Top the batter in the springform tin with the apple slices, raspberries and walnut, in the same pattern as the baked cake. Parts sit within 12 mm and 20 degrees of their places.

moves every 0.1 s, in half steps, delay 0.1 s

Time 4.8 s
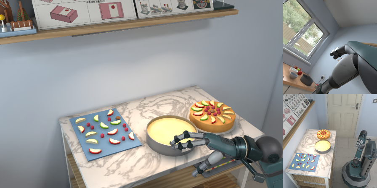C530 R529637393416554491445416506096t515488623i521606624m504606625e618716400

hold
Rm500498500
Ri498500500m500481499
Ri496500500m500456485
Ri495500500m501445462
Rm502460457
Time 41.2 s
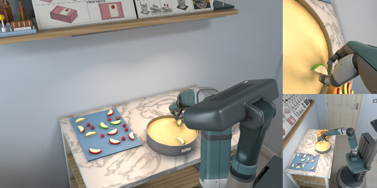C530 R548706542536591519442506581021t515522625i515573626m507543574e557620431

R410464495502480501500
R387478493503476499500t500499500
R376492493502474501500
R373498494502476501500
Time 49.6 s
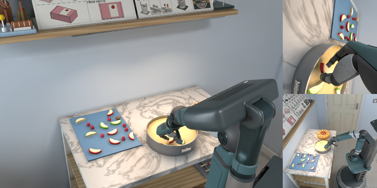C530 R533706502543582538413525542010t515528624i515562625m507544568e562617396

hold
Rt500503499
R500500500t500501500i500499500
R503500499t500499500i500501500
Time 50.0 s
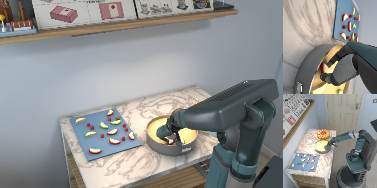C530 R533708502543582538413525542010t515528624i515562625m507544568e562617397

R504500498500502500500t500497500i500503500
R505498496t500496500i500504500
R504498498
Rt500499500i500504500m500500502
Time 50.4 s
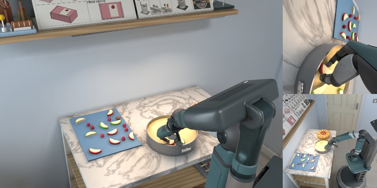C530 R534708501543582538413525543014t515525624i515565625m507544568e562617397

Rm500499503
Rm499500505
Rm499500502
Rm500500502
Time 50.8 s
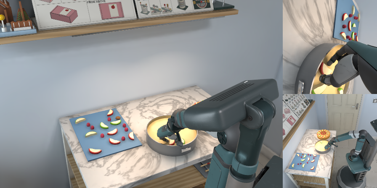C530 R534708501543582538413525543017t515524624i515569625m507543571e562617397

hold
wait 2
R497488501
R493474503499502502500t500494500i500506500
R477458512499508509500t500490500i500510500m500501501
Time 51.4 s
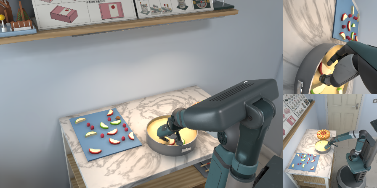C530 R534707501543582538413525543017t515524624i515569626m507543573e562617396

R456452527497516517500
R430462542494526526500
R411480552491532534500i500502500
R402494555491536539500
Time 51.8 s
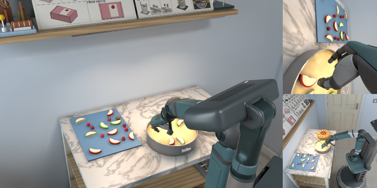C530 R523699507535589529417515554032t515514624i515579626m507544574e561616400

R401502557491538539500
R402506555491538539500
R403510554490538541500
R403512554488538539500
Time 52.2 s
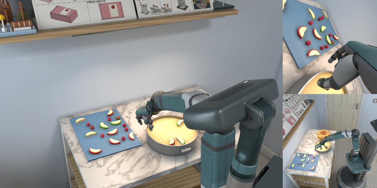C530 R502699519515598515434499575033t515514624i515580626m507544574e554617416

R403514554488538539500
R404518552485538540500
R404518552485538540500
R405520553485538540500
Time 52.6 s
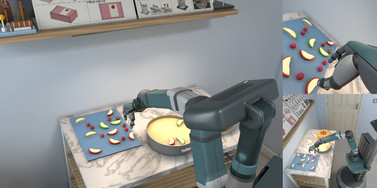C530 R481702530490599503458493591033t515514624i515580626m507544574e545621430

R408522552485538540500
R413524548485536537500
R423524543487530534500
R445520530490522524500
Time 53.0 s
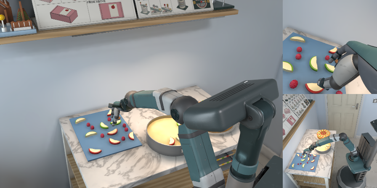C530 R462707540464593498485496599033t515514624i515580626m507544574e535628443

R466514517495514516500
R486506508498506508500
R495502504
hold
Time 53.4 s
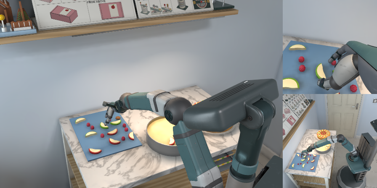C530 R455709544455589498494499600033t515514624i515580626m507544574e531633448

R500500500502500501500
hold
hold
R492512505
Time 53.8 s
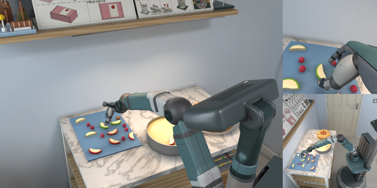C530 R455709544454589498494499600033t515514624i515580626m507544574e530633448

R485524510
R480532514500498500500
R480534514
R486530508
